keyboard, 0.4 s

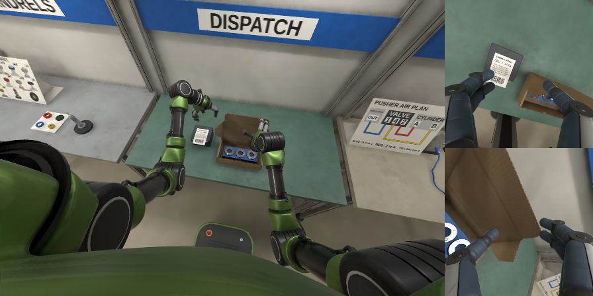R 169 648 483, 13 43 89, 43 -83 35, 68, tips 0 -43 145, 12 42 147, -12 42 147. L -86 677 588, 7 98 20, 99 -9 10, 80, tips 0 49 146, 12 -48 147, -12 -48 147. Base. Camera 1778, 0 87 50, 100 0 0

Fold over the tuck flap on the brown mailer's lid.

R> f4 w39 i2 q10 l14 L> s1
